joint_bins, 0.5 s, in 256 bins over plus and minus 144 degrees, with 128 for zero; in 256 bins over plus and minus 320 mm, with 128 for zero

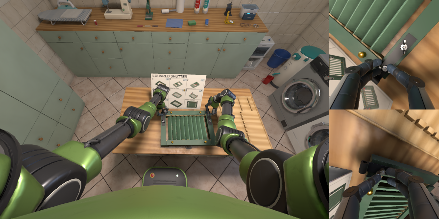R joints 19 27 53 30 -69 128, 584 -345 69, -27 8 -96, -86 -48 20, 11, tips 0 -15 146, 12 13 147, -12 13 146. L joints -20 40 30 -8 -99 -38, 572 18 69, -5 -27 -96, -58 79 -19, 11, tips 0 15 146, 12 -13 147, -12 -13 146. Torso joints 797. Base. Camera 101 -1 965, 49 1 -87, 2 -100 0

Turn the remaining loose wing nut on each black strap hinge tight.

126 132 124 127 111 97 21 128 128 128 128 128 128 128 128 128 130 119 146 146 121 163 21 128 128 127 128 128 128 128 128 128 128 128 128 128
